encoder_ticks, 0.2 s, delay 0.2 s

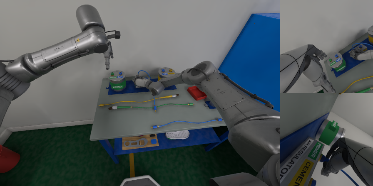R joints 77 32 -122 53 -76 -41 108, 852 -91 100, 99 0 -12, 0 100 3, 1, tips 18 39 121, 19 66 123, 7 48 68, -11 46 60. L joints 77 43 -54 110 55 -97 73, 684 85 351, 0 0 -100, -100 0 0, 104, tips 9 10 133, 25 -112 135, 6 -113 135, -11 -113 131. Torso joints 761. Base. Camera 132 -11 642, 70 -9 -71, -13 -99 0
2928,2412,659,2652,1181,1578,3276,1,18,39,121,19,66,123,7,48,68,-11,46,60,2924,2540,1437,3294,2673,946,2881,104,9,10,133,25,-112,135,6,-113,135,-11,-113,131,761,0,0,2048

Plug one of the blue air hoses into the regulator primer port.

2933,2422,665,2674,1187,1585,3257,0,22,74,101,28,27,93,7,48,68,-11,46,61,2925,2541,1438,3298,2674,943,2883,104,9,10,133,25,-112,135,6,-113,135,-11,-113,131,761,0,0,2048
